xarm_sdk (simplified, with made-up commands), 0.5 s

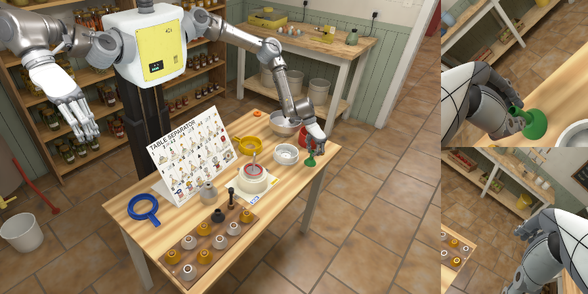R 470 -506 580, 0 0 -100, 100 0 0, 104, tips 9 -10 133, 25 112 135, 7 113 135, -11 113 131. L 699 400 62, 0 0 -100, -99 17 0, 13, tips 16 -35 134, 25 -63 135, 7 -65 135, -11 -44 67. Base. Camera 1123 -688 971, -54 56 -63, 72 69 -1
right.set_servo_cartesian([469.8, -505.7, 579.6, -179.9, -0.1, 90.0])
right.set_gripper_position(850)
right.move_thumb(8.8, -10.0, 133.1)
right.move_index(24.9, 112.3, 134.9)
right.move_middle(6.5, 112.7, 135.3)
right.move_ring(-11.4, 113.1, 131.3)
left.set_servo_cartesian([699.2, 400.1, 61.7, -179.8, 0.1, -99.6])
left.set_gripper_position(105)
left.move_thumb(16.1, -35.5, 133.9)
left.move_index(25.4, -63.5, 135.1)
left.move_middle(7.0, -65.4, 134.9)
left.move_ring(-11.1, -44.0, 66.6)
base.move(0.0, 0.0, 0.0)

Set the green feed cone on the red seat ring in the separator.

right.set_servo_cartesian([469.5, -505.7, 579.8, -179.9, -0.1, 90.0])
left.set_servo_cartesian([691.6, 382.0, 107.0, -179.8, 0.1, -99.6])
left.set_gripper_position(0)
left.move_thumb(16.1, -45.7, 130.6)
left.move_index(24.3, -58.5, 133.0)
left.move_middle(6.9, -61.3, 133.3)
left.move_ring(-11.2, -45.8, 60.8)
base.move(0.1, 0.0, 0.0)
